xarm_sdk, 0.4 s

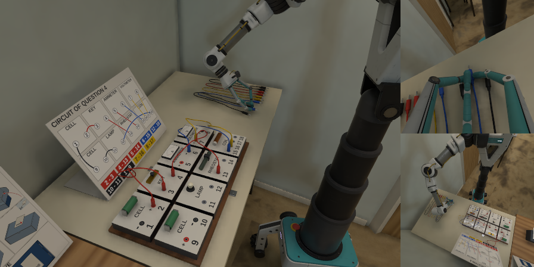R 330 -396 21, -70 19 -69, 70 39 -60, 14, tips 0 0 198, 15 12 197, 18 -10 178. Base. Camera 444 753 711, 9 -79 -60, -99 -12 0
arm.set_servo_cartesian([330.2, -395.6, 21.3, -138.9, -23.8, 99.4])
arm.set_gripper_position(68)
arm.move_thumb(0.0, 0.1, 197.7)
arm.move_index(15.1, 11.8, 197.0)
arm.move_middle(18.0, -10.4, 178.2)
base.move(0.0, 0.0, 0.0)

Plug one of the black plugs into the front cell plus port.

arm.set_servo_cartesian([329.7, -396.2, 7.9, -139.2, -23.7, 99.5])
arm.set_gripper_position(0)
arm.move_thumb(0.0, 8.6, 194.2)
arm.move_index(1.4, 1.9, 191.7)
arm.move_middle(17.9, -10.4, 178.4)
base.move(0.1, -0.1, 0.0)
